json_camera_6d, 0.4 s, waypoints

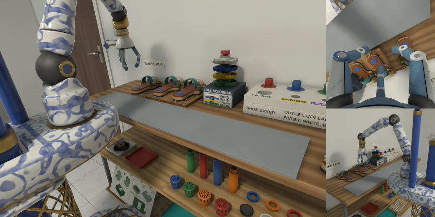R -177 -220 998, 11 91 41, 20 -42 89, 60, tips 0 -38 147, 33 19 146, -33 19 147. Base. Camera 370, -10 -91 -40
{"arm": {"position": [-0.177, -0.220, 0.998], "rotation": [-0.973, 0.020, 0.229, 0.200, -0.420, 0.885], "gripper": 0.060, "thumb": [0.000, -0.038, 0.147], "index": [0.033, 0.019, 0.146], "middle": [-0.033, 0.019, 0.147]}, "base": [0.000, 0.000, 0.000]}

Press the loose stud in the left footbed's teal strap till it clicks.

{"arm": {"position": [-0.191, -0.213, 0.991], "rotation": [-0.972, 0.015, 0.235, 0.208, -0.411, 0.888], "gripper": 0.060, "thumb": [0.000, -0.038, 0.146], "index": [0.033, 0.019, 0.146], "middle": [-0.033, 0.019, 0.146]}, "base": [0.000, 0.000, 0.000]}
